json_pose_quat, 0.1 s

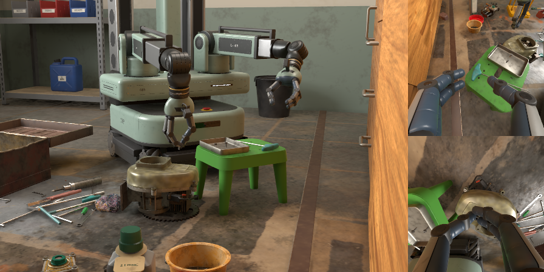R 644 -277 248, -15 7 -99, -8 -100 -6, 0, tips 0 -8 145, 12 1 145, -12 9 147. L 609 122 340, 42 -60 -68, -82 -57 0, 40, tips 0 29 145, 12 -28 147, -12 -28 147. Camera 1989 -900 585, -87 45 -21, 46 89 0
{"right": {"position": [0.644, -0.277, 0.248], "rotation": [0.035, -0.996, 0.035, 0.078], "gripper": 0.000, "thumb": [0.000, -0.008, 0.145], "index": [0.012, 0.001, 0.145], "middle": [-0.012, 0.009, 0.147]}, "left": {"position": [0.609, 0.122, 0.340], "rotation": [0.183, 0.813, -0.423, 0.355], "gripper": 0.040, "thumb": [0.000, 0.029, 0.145], "index": [0.012, -0.028, 0.147], "middle": [-0.012, -0.028, 0.147]}}

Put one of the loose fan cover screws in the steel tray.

{"right": {"position": [0.638, -0.210, 0.267], "rotation": [0.035, -0.996, 0.018, 0.081], "thumb": [0.000, -0.001, 0.142], "index": [0.012, 0.000, 0.144], "middle": [-0.012, 0.000, 0.143]}, "left": {"position": [0.609, 0.122, 0.341], "rotation": [0.183, 0.813, -0.423, 0.356], "middle": [-0.012, -0.028, 0.146]}}
